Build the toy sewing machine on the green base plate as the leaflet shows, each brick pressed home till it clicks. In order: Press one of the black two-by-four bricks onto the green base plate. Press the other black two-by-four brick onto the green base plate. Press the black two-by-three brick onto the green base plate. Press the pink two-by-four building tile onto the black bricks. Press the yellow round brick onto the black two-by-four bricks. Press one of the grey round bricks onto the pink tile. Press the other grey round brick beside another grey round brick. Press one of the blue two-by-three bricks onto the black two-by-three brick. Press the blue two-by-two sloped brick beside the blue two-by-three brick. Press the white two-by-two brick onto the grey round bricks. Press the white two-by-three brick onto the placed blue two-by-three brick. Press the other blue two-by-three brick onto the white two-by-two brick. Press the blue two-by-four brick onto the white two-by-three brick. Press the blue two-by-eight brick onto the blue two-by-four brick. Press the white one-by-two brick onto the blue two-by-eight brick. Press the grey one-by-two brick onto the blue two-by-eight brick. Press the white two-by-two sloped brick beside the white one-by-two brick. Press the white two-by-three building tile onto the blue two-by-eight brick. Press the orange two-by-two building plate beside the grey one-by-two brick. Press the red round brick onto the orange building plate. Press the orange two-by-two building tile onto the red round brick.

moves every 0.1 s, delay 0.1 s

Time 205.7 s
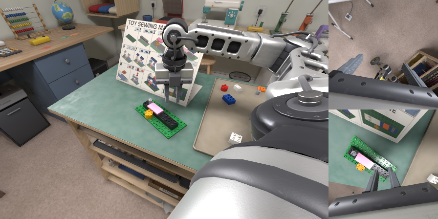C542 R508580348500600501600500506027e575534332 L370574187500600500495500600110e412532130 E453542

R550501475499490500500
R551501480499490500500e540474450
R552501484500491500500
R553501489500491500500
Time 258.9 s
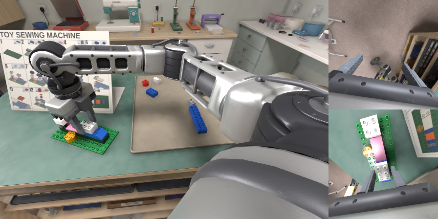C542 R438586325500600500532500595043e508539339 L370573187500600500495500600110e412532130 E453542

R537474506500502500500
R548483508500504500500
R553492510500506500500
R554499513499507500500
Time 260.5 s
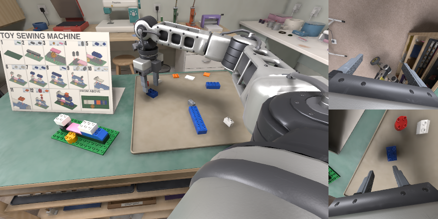C542 R485584376500600499563501578053e548537343 L370573187500600500495500600110e412532130 E453542

R496519521501504500500
R497513509
R498506502
R499502500
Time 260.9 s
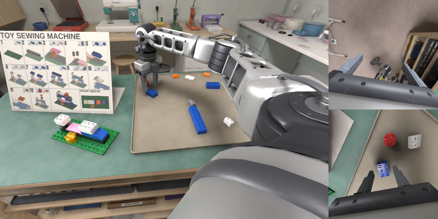C542 R483591387500600499567500574053e541539344 L370573187500600500495500600110e412532130 E453542

hold
hold
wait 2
R500506499
R501512499500501500500
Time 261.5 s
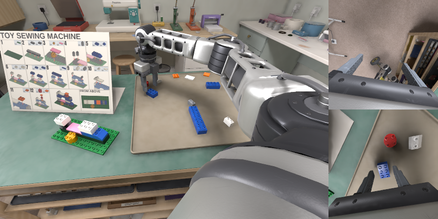C542 R483592387500600500567500574053e541539344 L370573187500600500495500600110e412532130 E453542

R501515500
R500514500
R500509500
R500504500
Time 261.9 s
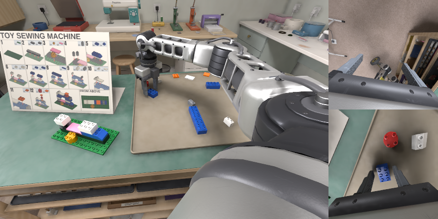C542 R483597387500600500568500574053e541541343 L370573187500600500495500600110e412532130 E453542

hold
hold
R500500500500500500460
R500500500500500500460
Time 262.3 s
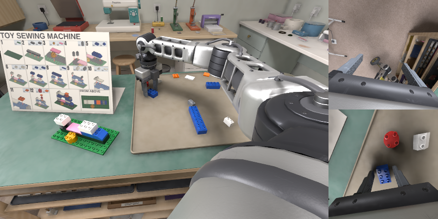C542 R483598387500600500568500574053e541542343 L370573187500600500495500600110e412532130 E453542

R500500500500500500462
hold
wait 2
R500486498
R501473493
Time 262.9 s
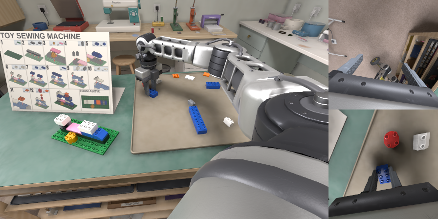C542 R483598387500600500568500574031e541542343 L370573187500600500495500600110e412532130 E453542

R501466479500499500500
R502468463500498500500
R503475452500496500500
R503484446499495500500
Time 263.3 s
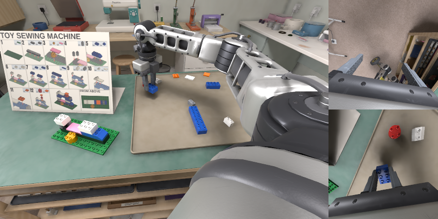C542 R484586378500600501567500575031e547538343 L370573187500600500495500600110e412532130 E453542

R502489444499495499500
R499491443499494499500
R495492443499494500500
R489492444499494500500
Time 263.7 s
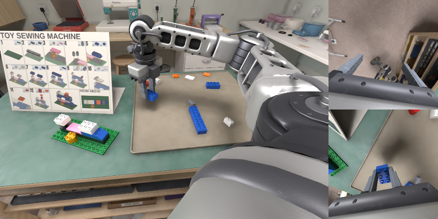C542 R484580355500600501561499580031e554536342 L370573187500600500495500600110e412532130 E453542

R481492446498494500500e480497505
R473492450499494500500
R463492458499495500500
R455493468499495500500
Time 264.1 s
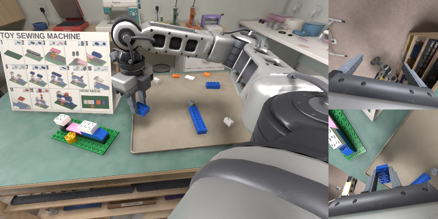C542 R477576333500600500553500585031e546535343 L370573187500600500495500600110e412532130 E453542

R449495480499494500500
R445496490500494500500e446488496
R443497499500494501500e449485492
R443497506501494501500
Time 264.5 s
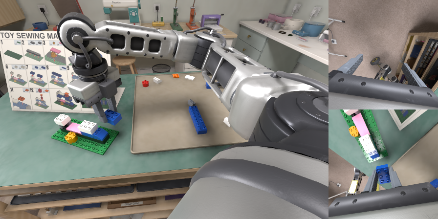C542 R456573323501600499546500589031e523534343 L370573187500600500495500600110e412532130 E453542

R444499512500494501500
R444500516500494501500
R446502518501495501500
R449505518501495501500
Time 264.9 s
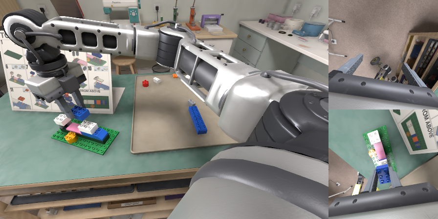C542 R432573327501600499538501592031e502530337 L370573187500600500495500600110e412532130 E453542

R460510515501495501500
R472514511
R486514507501498501500
R495511504
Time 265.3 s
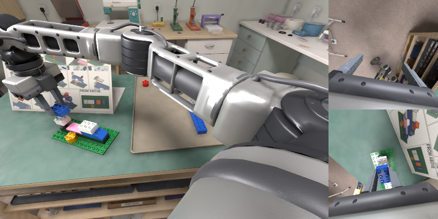C542 R415576333501600500533500594031e486530326 L370573187500600500495500600110e412532130 E453542

R500507502
R500504501
hold
hold
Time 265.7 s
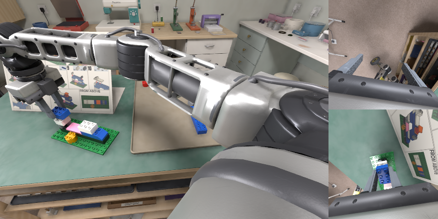C542 R413580334500600500532500595031e485531326 L370573187500600500495500600110e412532130 E453542

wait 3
R500502500500501500500
R500505499
R501506499
R501506500
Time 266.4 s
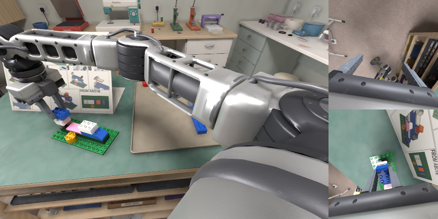C542 R413581334500600500533500595031e485532326 L370573187500600500495500600110e412532130 E453542

R500506500
R500506500
R500507500
R500508500
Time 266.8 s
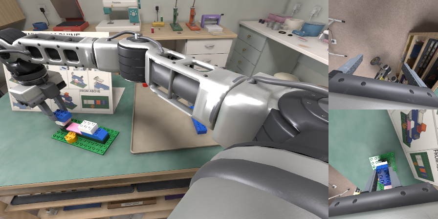C542 R413583334500600500533500595031e485533326 L369573187500600500495500600110e412532131 E453542

R500510500
R500512500
hold
hold
R500512500
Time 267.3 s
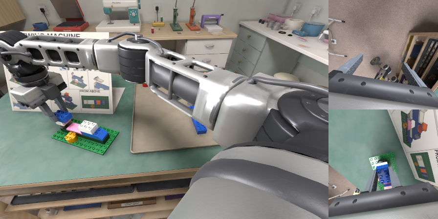C542 R413583334500600500533500595031e484533326 L369573187500600500495500600110e412532131 E453542

R500514500
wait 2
R500508500
R500502500499500500514
R500501500499500500512
R500500500500500500500
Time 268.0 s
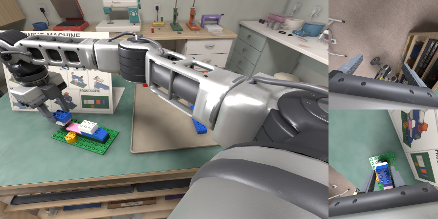C542 R413583334500600500533500595044e485533326 L370573187500600500495500600110e412532130 E453542

hold
R500497500
R501486500
R506474499
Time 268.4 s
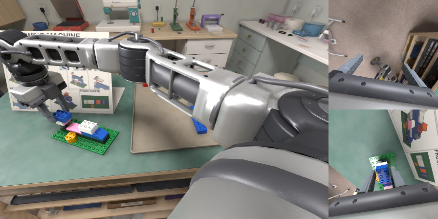C542 R414583334500600500533500595043e485533326 L370573187500600500495500600110e412532130 E453542

R523470497
R541474496500499500500
R552484495500498500500
R556493494500498499500
